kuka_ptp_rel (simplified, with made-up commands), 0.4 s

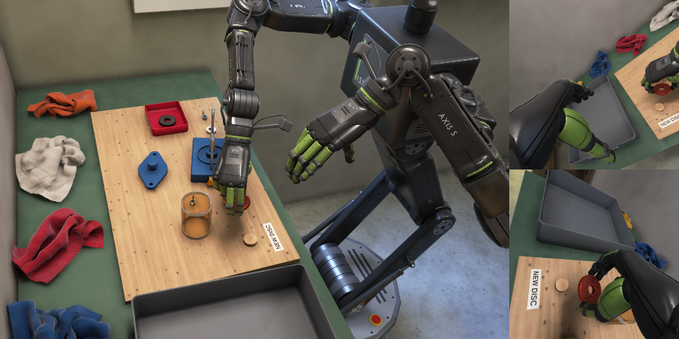R joints 98 6 -110 84 90 -34 24, 484 140 128, -6 6 -100, 52 85 2, 46, tips 15 15 124, 24 76 125, 6 77 125, -10 41 58, -21 41 52. L joints 95 70 -52 121 85 -102 47, 401 304 371, 0 0 -100, -100 0 0, 96, tips 15 12 123, 21 -106 124, 4 -106 125, -13 -107 122, -28 -104 102. Torso joints 462. Base. Camera 778 849 926, -31 -67 -67, -94 34 9

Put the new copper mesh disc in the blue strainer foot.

R: PTP_REL {A1 10.22, A2 8.00, A3 -3.41, A4 14.60, A5 -12.23, A6 -6.34, A7 24.13}
R: GRIP(31.7)
R: SET_ring({ring_x -0.9, ring_y 1.6, ring_z -1.3})
L: PTP_REL {A1 -0.11, A2 0.14, A3 0.00, A4 -0.06, A5 -0.01, A6 0.15, A7 -0.16}
